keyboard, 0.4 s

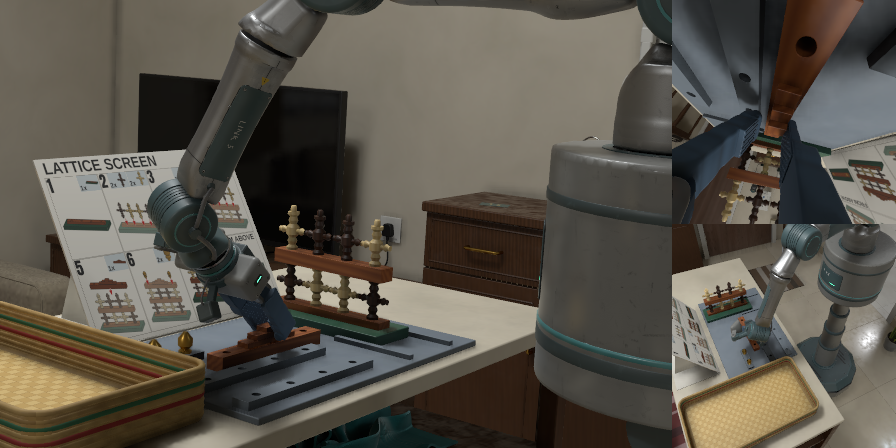R -82 414 1563, 42 71 57, -79 -1 61, 29. Base. Camera 1329, 1 17 99, 100 -5 0

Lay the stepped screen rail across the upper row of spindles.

> x29
